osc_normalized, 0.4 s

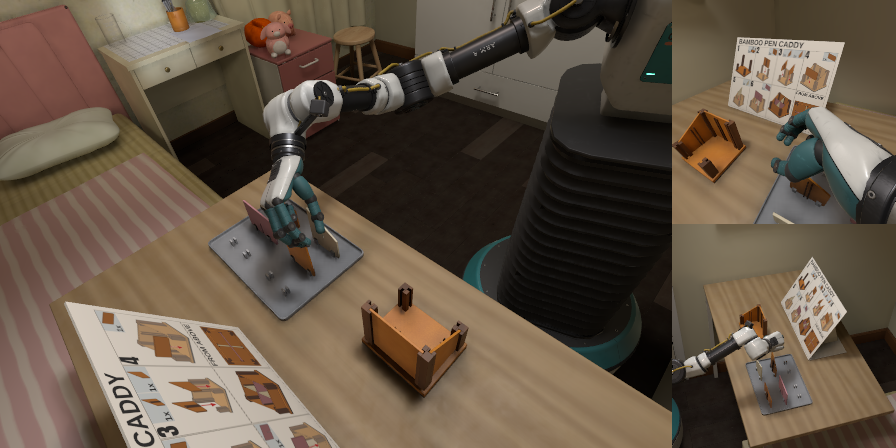R 587 -494 144, 23 59 -78, 97 -18 15, 27, tips 15 25 124, 23 68 126, 6 68 125, -10 41 66, -21 39 60. Base. Camera 932 -211 601, -59 -39 -71, -45 89 -11

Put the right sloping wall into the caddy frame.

[-0.045, -0.211, -0.099, 0.258, 0.122, -0.186, 0.43, 0.000, 0.000, 0.000, 0.000, 0.000, 0.000, 0.000, 0.000, 0.000, 0.000, 0.000, 0.000, 0.000, 0.000, 0.000, 0.000, 0.000, 0.000]
